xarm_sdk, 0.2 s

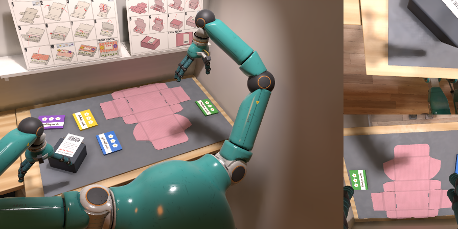R 438 -277 401, 0 0 -100, 0 100 0, 126, tips 0 -75 146, 12 74 147, -12 74 147. L 371 353 133, -1 0 -100, -1 -100 0, 126, tips 0 87 139, 12 -86 140, -12 -85 140. Base. Camera -293 276 1024, 60 -40 -69, -44 -89 13
right.set_servo_cartesian([438.1, -277.3, 401.1, -180.0, -0.1, -180.0])
right.set_gripper_position(850)
right.move_thumb(0.0, -74.9, 145.6)
right.move_index(11.5, 73.6, 146.7)
right.move_middle(-11.5, 73.6, 146.7)
left.set_servo_cartesian([370.9, 352.6, 132.6, -179.7, 0.3, -0.5])
left.set_gripper_position(850)
left.move_thumb(0.0, 86.6, 138.6)
left.move_index(11.5, -85.8, 139.7)
left.move_middle(-11.5, -85.3, 139.7)
base.move(0.0, 0.0, 0.0)

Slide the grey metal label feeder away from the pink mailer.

left.set_servo_cartesian([380.3, 345.9, 130.8, -179.7, 0.4, -3.5])
left.move_thumb(0.0, 85.0, 139.6)
left.move_index(11.5, -84.2, 140.8)
left.move_middle(-11.5, -85.0, 139.8)
base.move(-0.1, 0.1, 0.0)
